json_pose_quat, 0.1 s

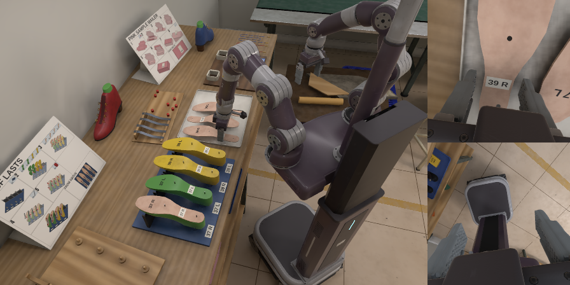R 323 -136 1110, 0 0 -100, 0 -100 0, 94. L 412 249 879, 6 6 -100, 74 -68 0, 59. Base. Camera -467 724 1946, 60 -29 -75, -48 -88 -4
{"right": {"position": [0.323, -0.136, 1.110], "rotation": [0.000, 1.000, 0.000, -0.001], "gripper": 0.094}, "left": {"position": [0.412, 0.249, 0.879], "rotation": [0.018, -0.915, -0.402, -0.039], "gripper": 0.059}, "base": [0.000, 0.000, 0.000]}

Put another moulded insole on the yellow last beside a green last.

{"left": {"position": [0.412, 0.249, 0.871], "rotation": [0.018, -0.915, -0.402, -0.040]}}
